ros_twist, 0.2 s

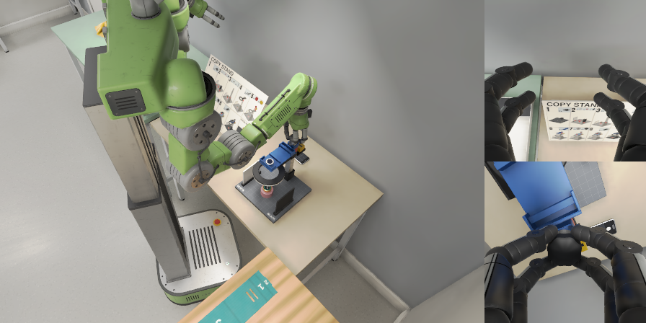R 469 -5 270, 1 0 -100, -5 100 0, 13, tips 19 -15 145, 18 14 145, -18 13 145, -18 -14 145. L 287 573 485, 66 31 -69, 42 -91 0, 71, tips 18 43 147, 18 -43 146, -18 -44 147, -18 43 146. Base. Camera 58 -767 1203, 16 60 -79, 97 -26 0

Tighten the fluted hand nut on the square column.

right_twist: {linear: {x: -0.002, y: 0.000, z: 0.000}, angular: {x: 0.03, y: -0.01, z: -1.21}}
right_gripper: {position: 0.000}
right_thumb: {thumb_x: -0.001, thumb_y: -0.009, thumb_z: 0.005}
right_index: {index_x: 0.000, index_y: 0.012, index_z: 0.010}
right_middle: {middle_x: 0.000, middle_y: 0.015, middle_z: 0.010}
right_ring: {ring_x: 0.000, ring_y: -0.009, ring_z: 0.010}
left_twist: {linear: {x: -0.002, y: 0.000, z: 0.000}, angular: {x: 0.00, y: 0.00, z: 0.00}}
left_gripper: {position: 0.071}
left_thumb: {thumb_x: 0.000, thumb_y: 0.000, thumb_z: 0.000}
left_index: {index_x: 0.000, index_y: 0.000, index_z: 0.000}
left_middle: {middle_x: 0.000, middle_y: 0.000, middle_z: 0.000}
left_ring: {ring_x: 0.000, ring_y: 0.000, ring_z: 0.000}
cmd_vel: {linear: {x: 0.000, y: 0.000}, angular: {z: 0.00}}
